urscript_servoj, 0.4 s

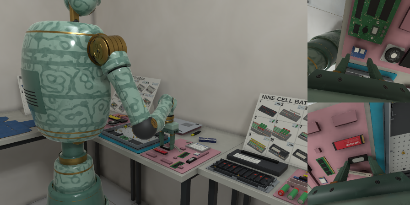R joints 8 29 -21 110 72 -125 72, 354 -262 21, 0 -1 -100, 0 100 -1, 55. L joints 66 52 -106 129 76 -88 25, 277 200 62, 1 0 -100, 100 6 1, 51. Torso joints 398. Base. Camera -538 -1045 506, 70 68 -22, 70 -71 1
servoj([0.1385, 0.5034, -0.3694, 1.9114, 1.2595, -2.1859, 1.2528]) # right
rq_move(128) # right
servoj([1.1457, 0.9028, -1.8437, 2.2538, 1.3233, -1.5339, 0.4352]) # left
rq_move(137) # left
set_torso([0.398])
set_base([0.000, 0.000, 0.0000])

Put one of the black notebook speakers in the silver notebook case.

servoj([0.1390, 0.5032, -0.3701, 1.9117, 1.2596, -2.1875, 1.2544]) # right
rq_move(151) # right
servoj([1.1211, 0.9305, -1.8512, 2.2278, 1.2834, -1.4834, 0.3228]) # left
